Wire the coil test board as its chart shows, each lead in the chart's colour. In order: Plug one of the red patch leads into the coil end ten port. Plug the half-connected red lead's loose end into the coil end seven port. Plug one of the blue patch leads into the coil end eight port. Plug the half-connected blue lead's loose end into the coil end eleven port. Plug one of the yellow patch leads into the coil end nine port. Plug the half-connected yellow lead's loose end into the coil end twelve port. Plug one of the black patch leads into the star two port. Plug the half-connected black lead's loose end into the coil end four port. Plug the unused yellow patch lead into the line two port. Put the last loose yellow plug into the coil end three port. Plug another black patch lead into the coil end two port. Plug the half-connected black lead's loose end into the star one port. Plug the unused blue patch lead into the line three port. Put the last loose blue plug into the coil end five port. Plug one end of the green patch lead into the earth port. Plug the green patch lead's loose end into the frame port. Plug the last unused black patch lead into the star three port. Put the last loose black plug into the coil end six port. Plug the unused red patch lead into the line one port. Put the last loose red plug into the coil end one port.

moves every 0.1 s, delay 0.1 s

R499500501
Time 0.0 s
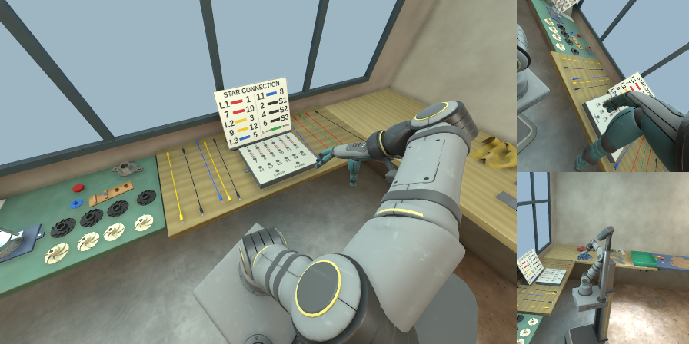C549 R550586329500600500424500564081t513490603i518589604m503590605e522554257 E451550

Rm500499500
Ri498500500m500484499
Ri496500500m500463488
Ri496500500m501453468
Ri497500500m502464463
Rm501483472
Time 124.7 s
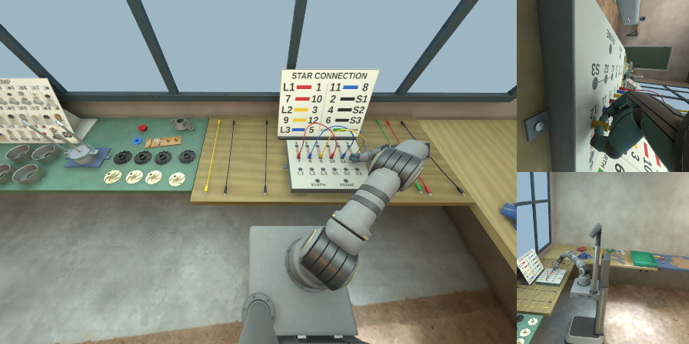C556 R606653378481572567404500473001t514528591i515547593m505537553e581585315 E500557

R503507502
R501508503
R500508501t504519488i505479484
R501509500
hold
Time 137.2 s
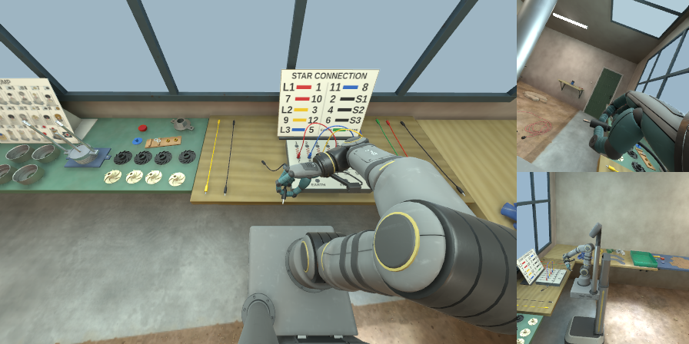C556 R517600305445573459419442507003t515526590i516545592m506538553e543543262 E500557

R560528529514516489500
R559531530514516488500
R558533531515516487500
R557535531515516486500
R555536532516516484500
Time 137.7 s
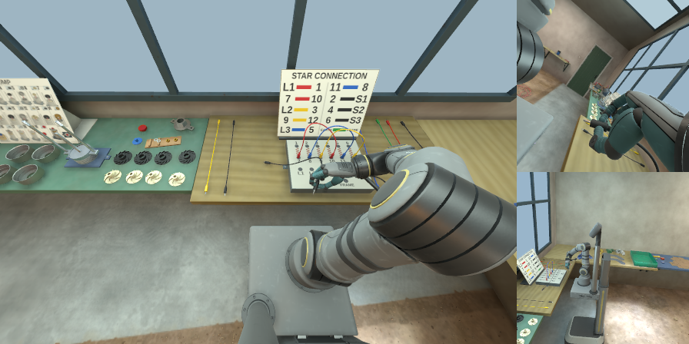C556 R542612318448585490415450516003t515526590i516545592m506538553e545543273 E500557

R554536533517515483500
R553536535518515482500
R553536537518514481500
R551536538519514480500
R549535539520513478500
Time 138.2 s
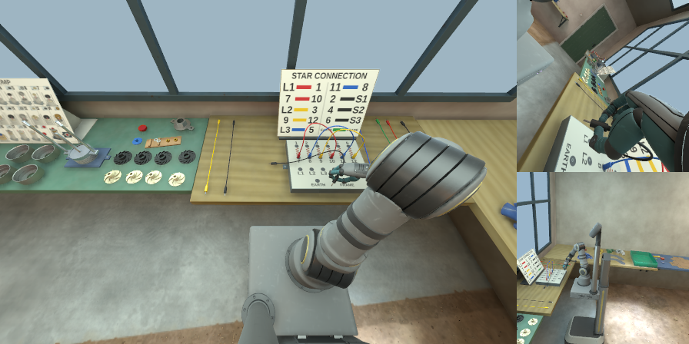C556 R565627333470593523410465525003t515526590i516545592m506538553e551546287 E500557

R547534540520512477500
R544532541519511476500
R539529539518509477500
R532525536516507479500
R526520530513505481500
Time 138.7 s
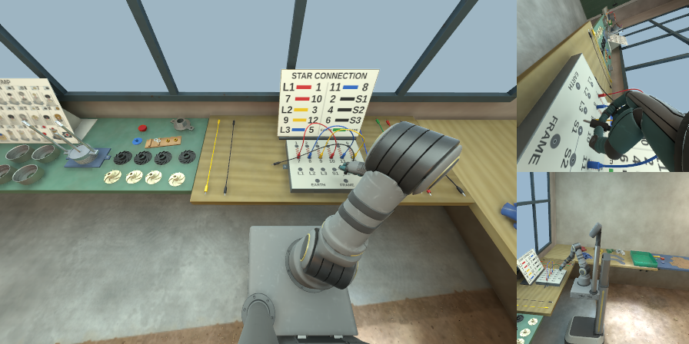C556 R586640351505585552407485533003t515526590i516545592m506538553e556551297 E500557

R519516524510504485500
R513511518507502489500
R508507512505501493500
R504504507503501496500t502509496i502488492
Rt502504498i502491495
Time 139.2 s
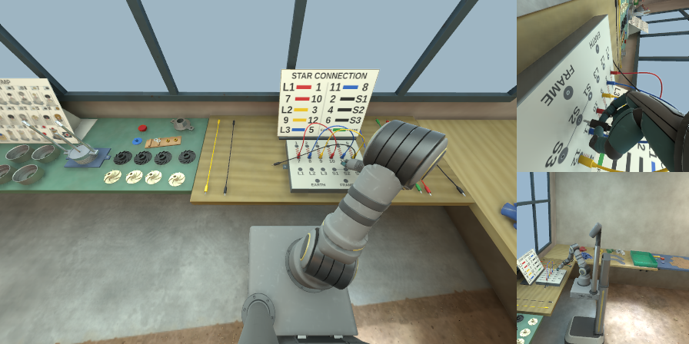C556 R594646362524573564407499536003t515526590i516545592m506538553e558554302 E500557

R501501501t501503498i501493495
hold
hold
hold
hold
